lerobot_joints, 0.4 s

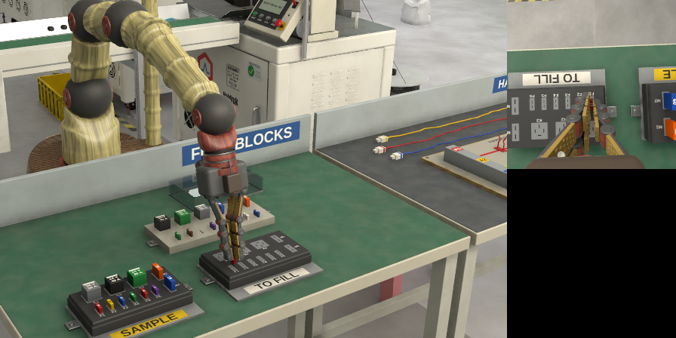R joints -11 15 54 39 0 57 -2, 777 153 72, 24 5 -97, 23 -97 0, 4. Torso joints 51. Base. Camera 2072 -308 848, -85 33 -40, 35 93 2
{"j1.pos": -11.4, "j2.pos": 15.4, "j3.pos": 54.4, "j4.pos": 38.6, "j5.pos": 0.4, "j6.pos": 57.1, "j7.pos": -2.4, "grip.pos": 3, "t1.pos": 51.2, "forward.pos": 0.0, "left.pos": 0.0, "turn_left.pos": 0.0}

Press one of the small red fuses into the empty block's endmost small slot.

{"j1.pos": -11.2, "j2.pos": 15.8, "j3.pos": 55.0, "j4.pos": 38.9, "j5.pos": 0.9, "j6.pos": 55.7, "j7.pos": -2.8, "grip.pos": 0, "t1.pos": 51.2, "forward.pos": -0.1, "left.pos": 0.0, "turn_left.pos": 0.0}
